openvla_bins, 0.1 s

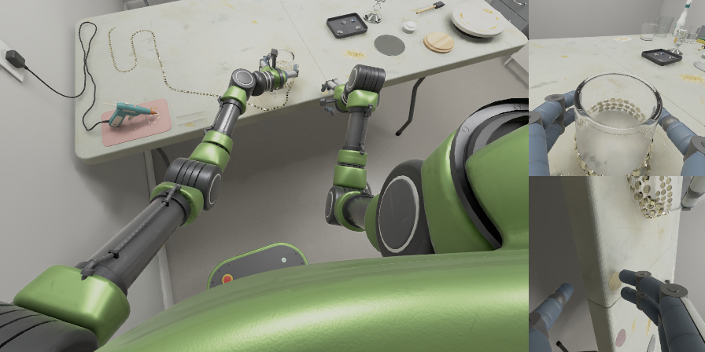R 228 -304 862, -26 -48 84, -18 -83 -53, 56, tips 0 -62 146, 12 11 146, -12 11 146. L 61 -397 842, 28 -68 68, 96 27 -12, 86, tips 0 52 145, 12 -50 146, -12 -53 146. Camera 674, 0 -41 -91

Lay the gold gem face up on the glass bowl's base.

128 128 128 128 128 128 114 128 128 128 128 128 128 128 128 128 128 128 128 128 128 128 145 128 128 128 128 128 128 128 128 128
